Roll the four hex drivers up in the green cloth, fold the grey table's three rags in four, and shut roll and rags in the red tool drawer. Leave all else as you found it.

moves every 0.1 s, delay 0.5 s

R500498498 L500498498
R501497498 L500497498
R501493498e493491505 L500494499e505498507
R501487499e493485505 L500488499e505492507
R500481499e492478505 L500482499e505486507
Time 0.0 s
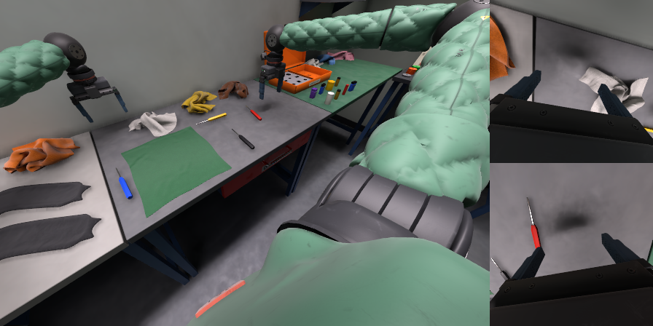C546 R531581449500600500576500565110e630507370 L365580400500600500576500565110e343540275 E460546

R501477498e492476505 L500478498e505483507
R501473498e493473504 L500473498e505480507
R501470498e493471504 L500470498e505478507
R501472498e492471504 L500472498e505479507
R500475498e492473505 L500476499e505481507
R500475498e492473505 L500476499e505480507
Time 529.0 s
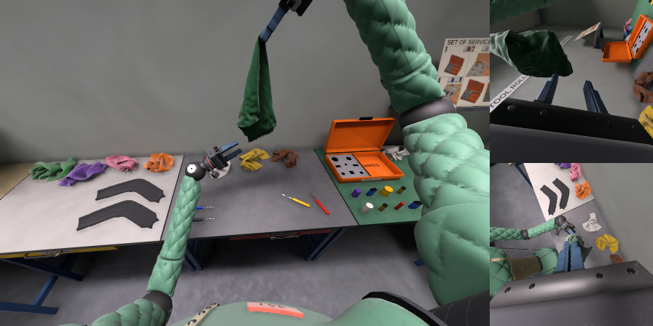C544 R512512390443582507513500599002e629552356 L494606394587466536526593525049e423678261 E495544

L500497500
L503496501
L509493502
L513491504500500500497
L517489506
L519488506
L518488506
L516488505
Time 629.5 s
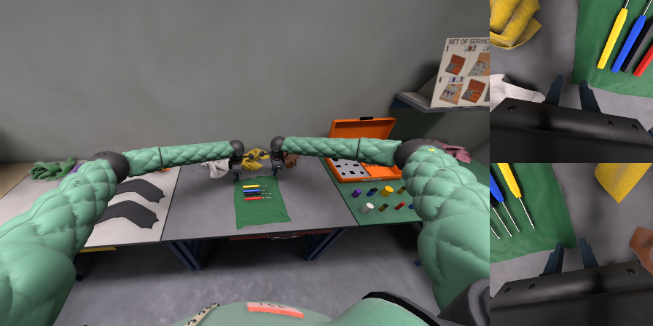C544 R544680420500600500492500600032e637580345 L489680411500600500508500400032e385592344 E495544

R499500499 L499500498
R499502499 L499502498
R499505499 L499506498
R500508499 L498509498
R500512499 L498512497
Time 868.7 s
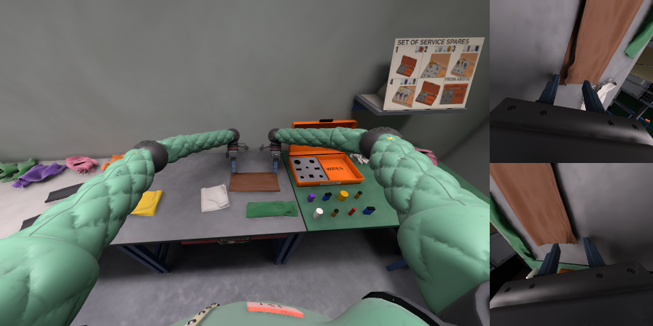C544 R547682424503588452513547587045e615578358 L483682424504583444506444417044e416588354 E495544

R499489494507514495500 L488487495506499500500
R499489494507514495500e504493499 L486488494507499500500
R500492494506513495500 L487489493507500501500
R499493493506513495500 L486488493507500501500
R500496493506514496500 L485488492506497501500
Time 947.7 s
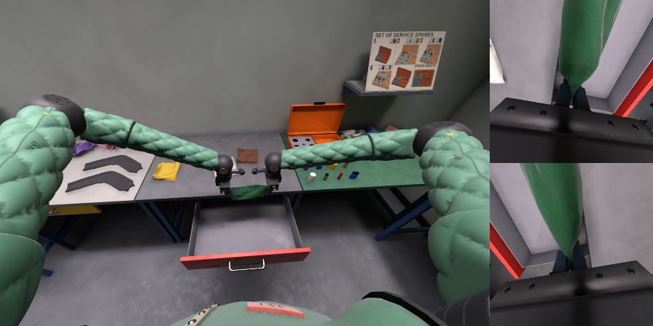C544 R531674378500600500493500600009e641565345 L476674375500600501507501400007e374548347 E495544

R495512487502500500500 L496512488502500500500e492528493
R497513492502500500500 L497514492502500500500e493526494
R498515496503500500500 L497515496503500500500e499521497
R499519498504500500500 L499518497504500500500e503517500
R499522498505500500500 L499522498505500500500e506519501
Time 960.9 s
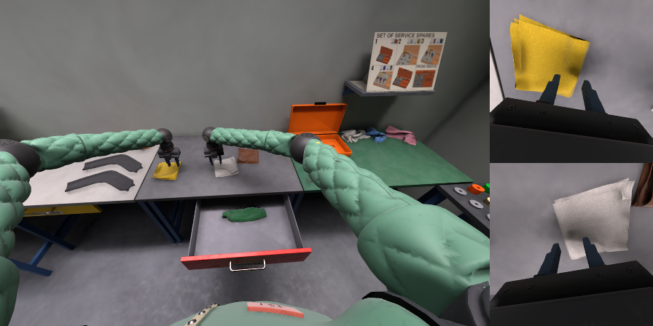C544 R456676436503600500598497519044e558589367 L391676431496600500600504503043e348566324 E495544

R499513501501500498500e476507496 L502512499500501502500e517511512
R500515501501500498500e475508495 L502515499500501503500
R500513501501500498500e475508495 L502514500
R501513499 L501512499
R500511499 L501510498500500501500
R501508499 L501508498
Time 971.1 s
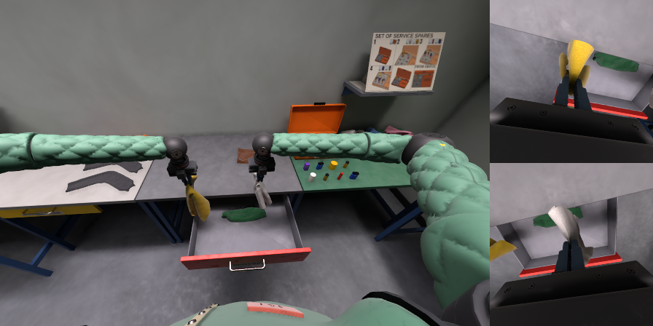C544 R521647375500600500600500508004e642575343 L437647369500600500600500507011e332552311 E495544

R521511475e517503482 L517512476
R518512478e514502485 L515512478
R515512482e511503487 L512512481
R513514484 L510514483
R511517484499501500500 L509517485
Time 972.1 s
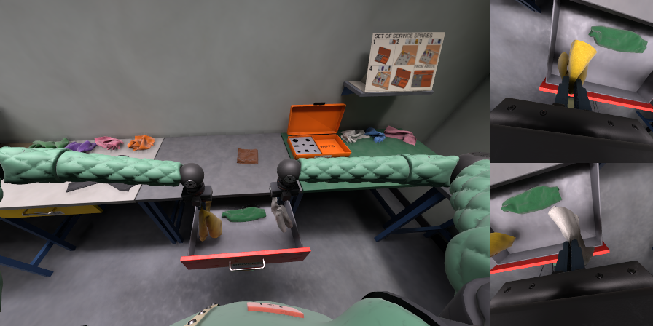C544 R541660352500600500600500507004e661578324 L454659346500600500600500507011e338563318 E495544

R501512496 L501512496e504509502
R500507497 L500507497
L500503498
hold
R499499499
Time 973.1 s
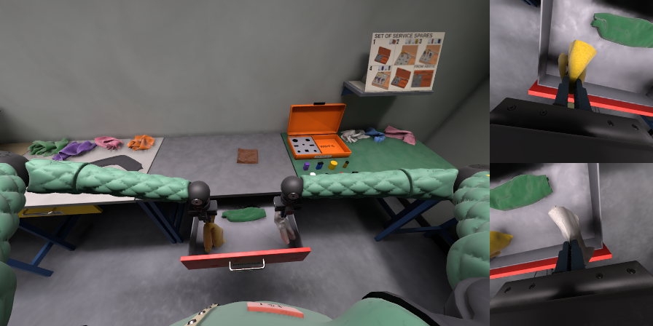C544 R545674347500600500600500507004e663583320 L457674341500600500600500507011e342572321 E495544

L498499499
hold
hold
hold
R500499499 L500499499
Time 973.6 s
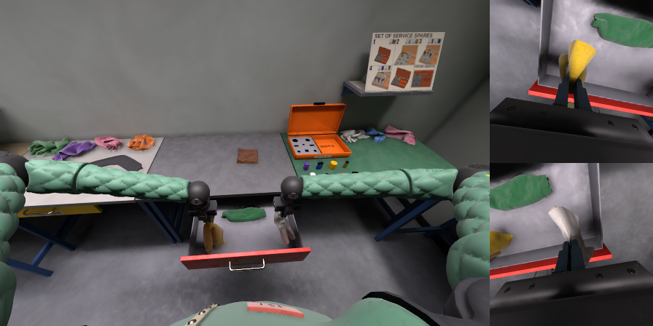C544 R545674347500600500600500507004e663583320 L456674341500600500600500507011e342571320 E495544

hold
hold
hold
hold
hold
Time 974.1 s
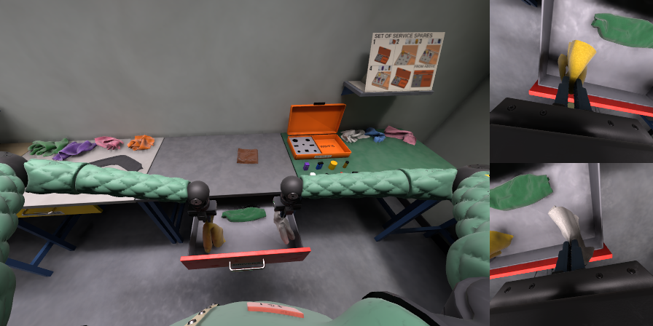C544 R545674347500600500600500507004e663583320 L456674341500600500600500507011e342571320 E495544

hold
hold
hold
hold
hold
hold
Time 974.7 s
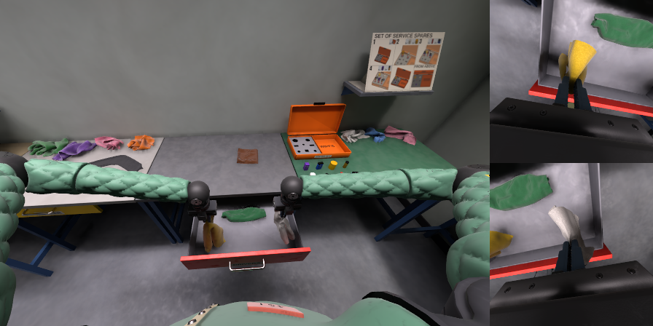C544 R545674347500600500600500507004e663583320 L456674341500600500600500507011e342571320 E495544

hold
R500501499
R502503500
R505508501
R508512502
R510516502
R512517502
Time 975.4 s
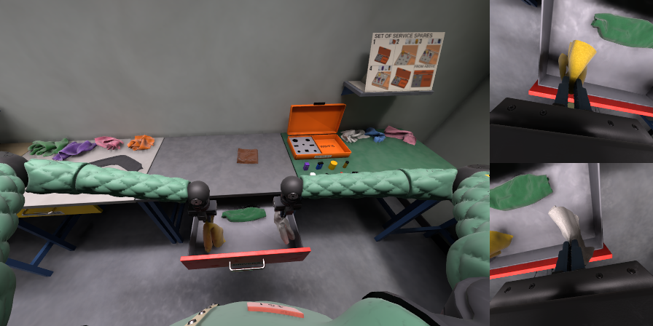C544 R545675347500600500600500507004e663583320 L456674341500600500600500507011e342571320 E495544

R513517501e502501497
R514516502
R515515502
R515515501
R512515501
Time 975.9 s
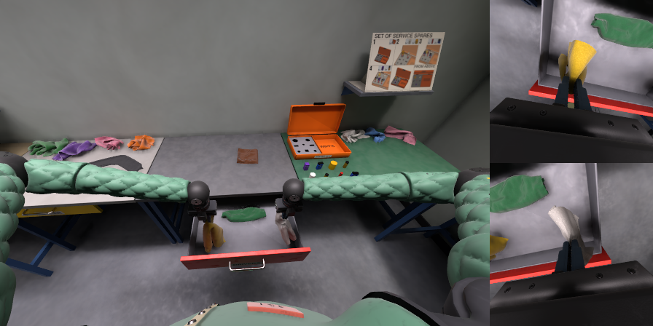C544 R549682349500600500600500507004e664585317 L456674341500600500600500507011e342571320 E495544

R508514500
R503513500501500498500
R500513499501500497500
R497511499501500496500
R496511499500500496500
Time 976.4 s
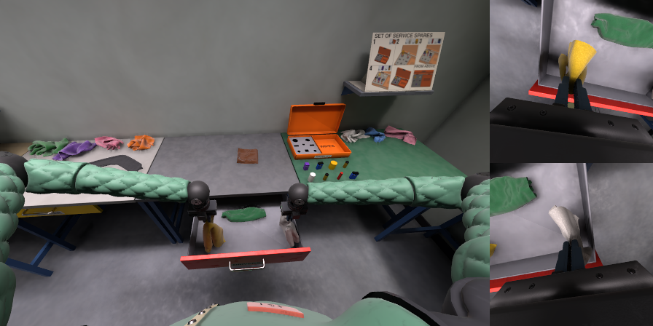C544 R557690350500600500600500507004e667585314 L456674341500600500600500507011e342571320 E495544

R492508499500500495500
R489507498500500496500e482510517
R485506498501500496500e480510519
R484506498501500496500
R483506497500500496500
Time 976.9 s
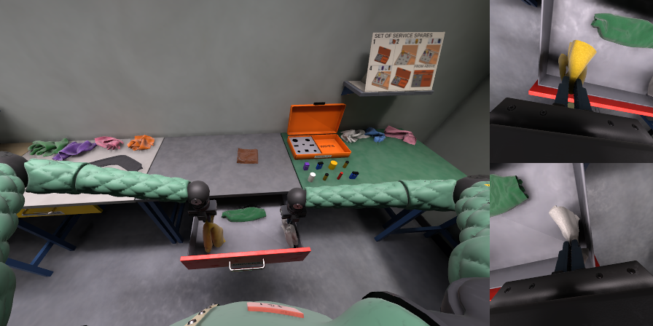C544 R557697350505600500600495507004e664589316 L456674341500600500600500507011e342571320 E495544

R485506498500500496500
R486507498500500496500
R486507498501500496500
R488508498501500496500
R488509499501500497500
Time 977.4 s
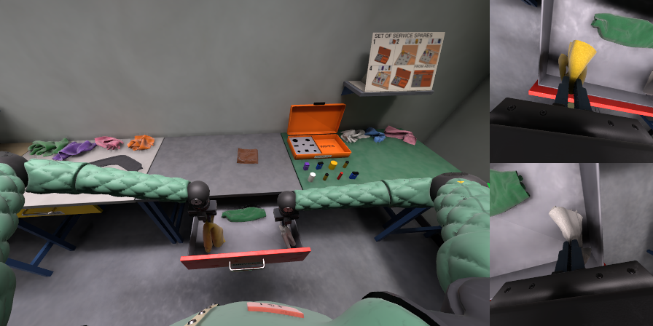C544 R550701350512599501599488507004e655595323 L456674341500600500600500507011e342571320 E495544

R489509499500500497500
R488509498500500497500
R490508498500500497500
R491508498501500497500
R494505499501500498500e486505509
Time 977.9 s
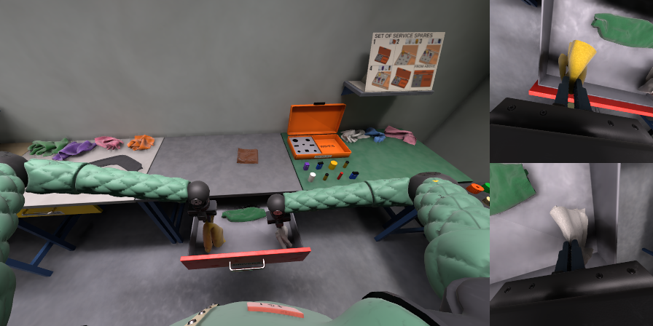C544 R544706349519598501598481507004e647601329 L456674341500600500600500507011e342571320 E495544

R496503498500500498500
hold
hold
hold
hold
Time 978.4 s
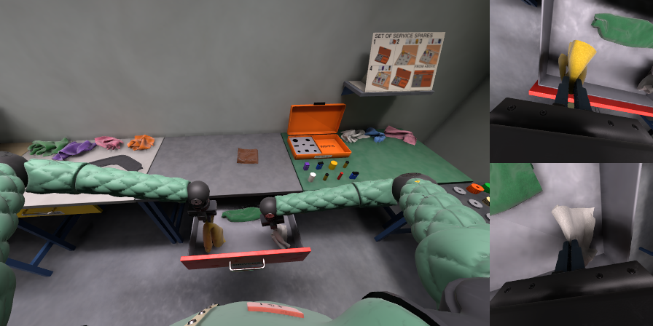C544 R539711349523597502597477507004e640605332 L456674341500600500600500507011e342571320 E495544

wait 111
R499501499
R498503499
R495506499
R492509499
R491510499
R492511499
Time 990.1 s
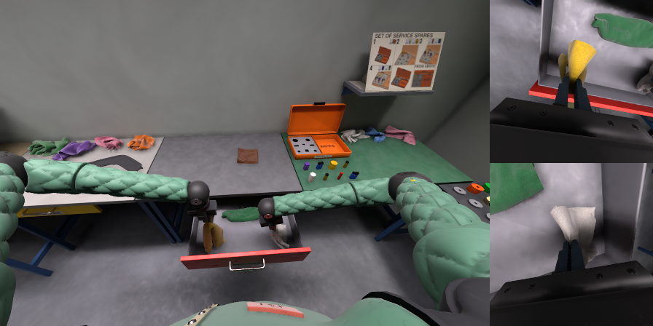C544 R539711349524597501597476507004e639605333 L456674341500600500600500507011e342571320 E495544

R493511499
R492512498
R492511498500500501500
R492512499500500502500
R493512499500500503500e491506502
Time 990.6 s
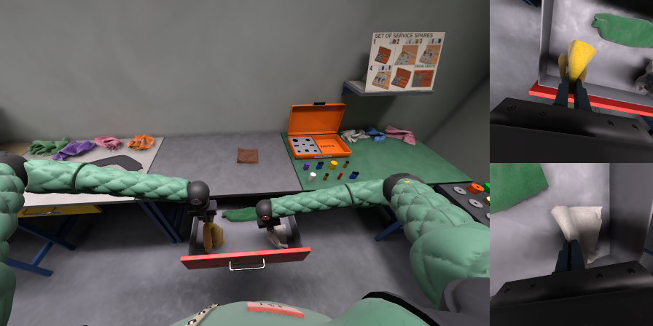C544 R536715349524597501597476507004e635609334 L456674341500600500600500507011e342571320 E495544

R493512498
R493512499500500504500
R494512499500500505500
R497509499500500504500
R498505499500500503500
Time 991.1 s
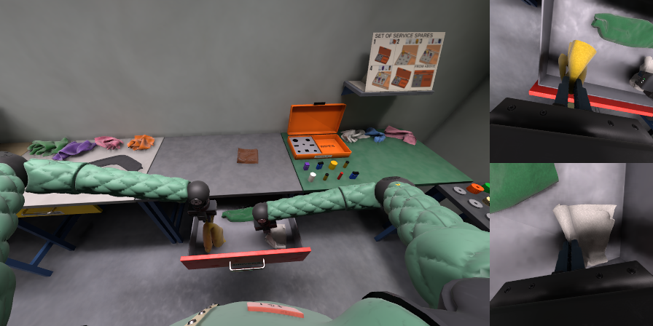C544 R532722348523597501597477507004e631613334 L456674341500600500600500507011e342571320 E495544

R499502500
hold
R500499499
hold
R500499499500500500510
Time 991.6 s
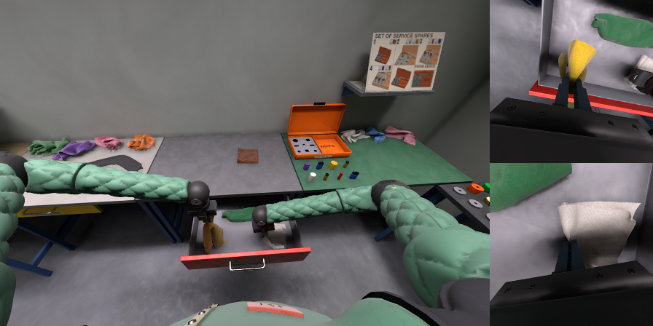C544 R529728348517599501598483507004e630616333 L456674341500600500600500507011e342571320 E495544

R498499499500500501508
R496498499500500502520
R495497499500500503500
R494498498500500503522
R493498498500500502500
R493498498500500502534
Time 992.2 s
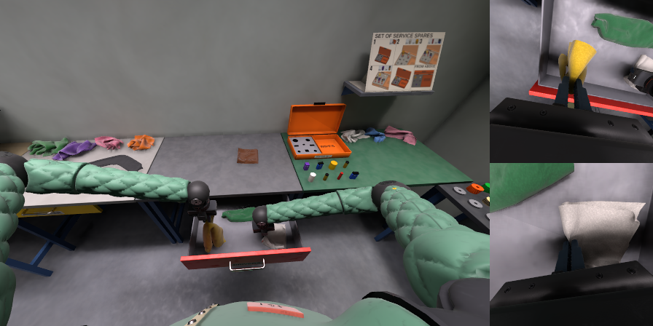C544 R528729348515599501599485507014e631616333 L456674341500600500600500507011e342571320 E495544

R493497499500500503500
R492498499500500503526
R493497499500500502500
R494496499500500502500
R496493499500500503500e499496503
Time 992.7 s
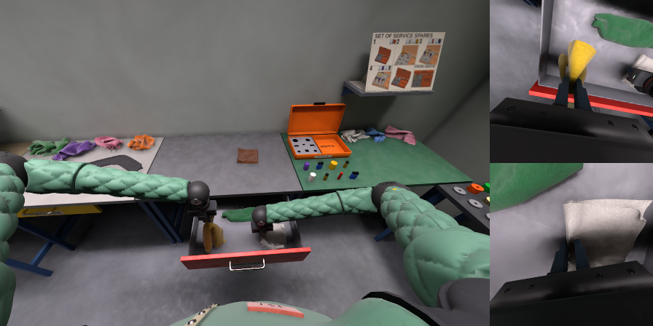C544 R525728348511599501599489507028e630617332 L456674341500600500600500507011e342571320 E495544

R497490499500500503500
R498485499500500504500
R498482499500500505500
R499478499500500506500
R500477499499500506500
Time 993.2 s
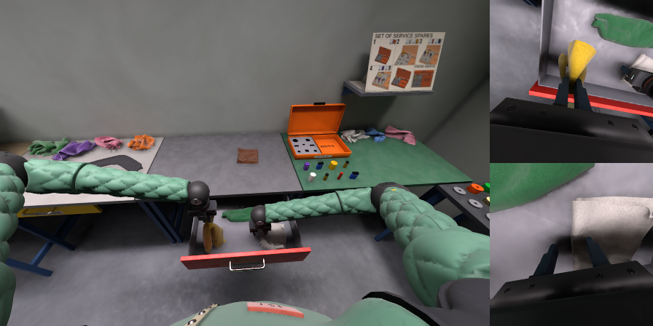C544 R522727347506600500600494507054e630617332 L456674341500600500600500507011e342571320 E495544

R501484499
R500493500500500502500
hold
hold
R500494499500499501500
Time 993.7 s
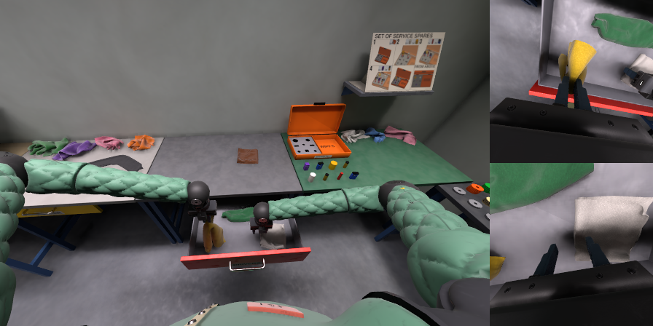C544 R521718347498600500600502507054e636613331 L456674341500600500600500507011e342571320 E495544

R501488499500498503500
R501479500500497506500e511488499
R500472500500496509497e516483498
R501466501500495511500
R501466500500494512500
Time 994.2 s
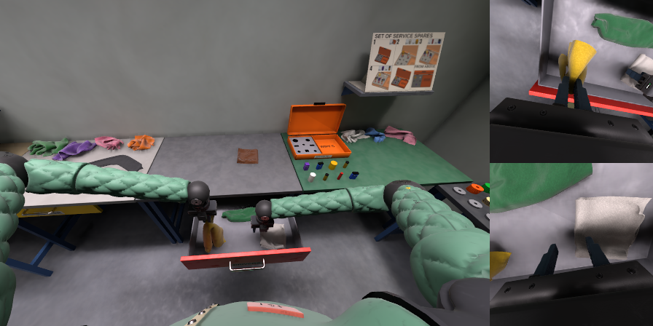C544 R521716347496600500600504507054e638612330 L456674341500600500600500507011e342571320 E495544

R502468501501494513500
R502472502501494514497
R502474502501494514500
R502474503502494514500e519483488
R503476502502495513500e517483489
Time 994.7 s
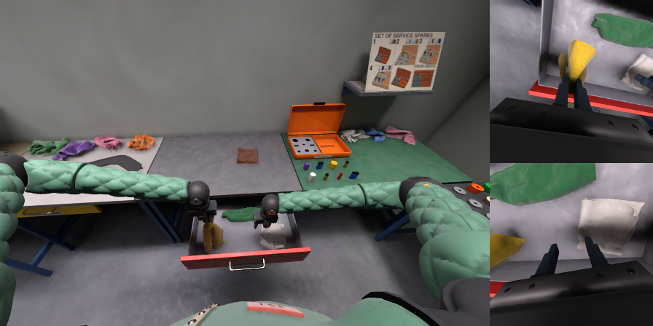C544 R521702348480598499597520515051e647603327 L456674341500600500600500507011e342571320 E495544

R504477503502495513497
R504480503502494514500
R504482503502494514500
R504486503501495512500
R503489503501496511500
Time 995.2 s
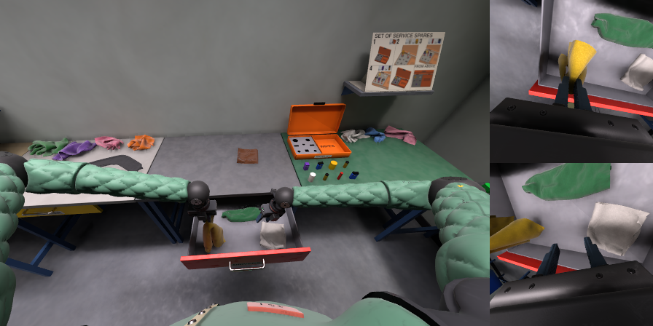C544 R522689350458591498588541525048e659595319 L456674341500600500600500507011e342571320 E495544

R502493502501497508500
R501496501501499505500
hold
hold
hold
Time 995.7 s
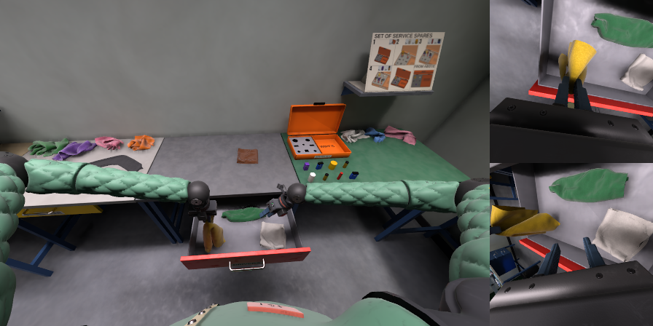C544 R524681352439579496574558534045e666589312 L456674341500600500600500507011e342572320 E495544

hold
hold
R498499498500499500500
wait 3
R499497498 L499496499
R499495498 L499492499
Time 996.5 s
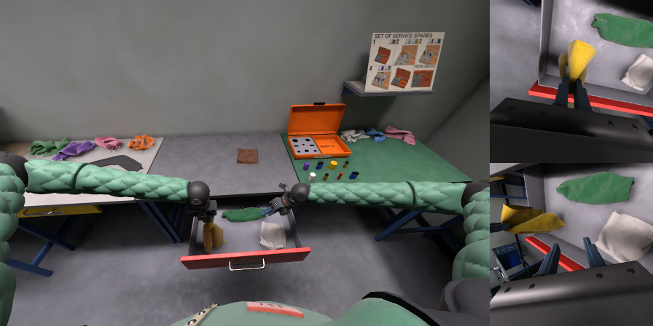C544 R525681352436576496570561536045e667589311 L456674341500600500600500507011e342572320 E495544

R499491499 L499486499
R500488500500500501500 L500480499
R499485501 L500472500
R499483502500500501500 L499467500e497481501
R499482503500500502500 L499464501e496478501
R499483504 L499465501e498480501
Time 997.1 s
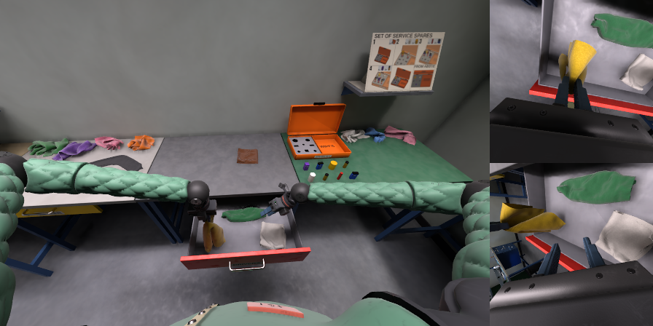C544 R524680352436576495570562536045e668588311 L456673341500600500600500507011e341570320 E495544

R498482505500500502500 L499464503
R497481506500500502500 L498464503
R497482508500501502500e498494506 L497462505
R497482510499501502500 L496461507
R496482512499500502500 L495462509e497477498
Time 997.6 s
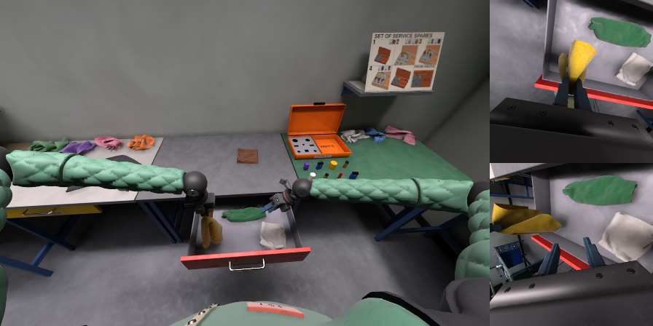C544 R525672354434575495569563536045e669585310 L456657342500600500600500507011e339561319 E495544

R495482514500500502500 L494462511
R494484515500500502500 L493466512
R494486516499501503500 L492471513
R493488518499501503500 L491477515
R493490519500501503500 L490483517
